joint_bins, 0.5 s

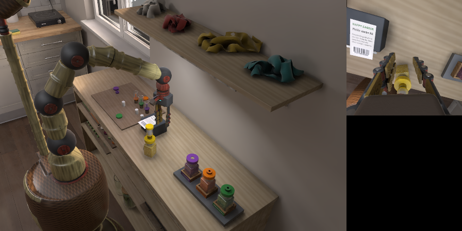R joints 12 -2 28 93 0 60 -29, 534 -106 168, 0 -1 -100, 30 -96 1, 42. Torso joints 130. Base. Camera -174 -1080 1112, 50 63 -60, 79 -61 2

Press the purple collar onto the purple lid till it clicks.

79 130 129 128 128 126 150 81 128 128 128 128
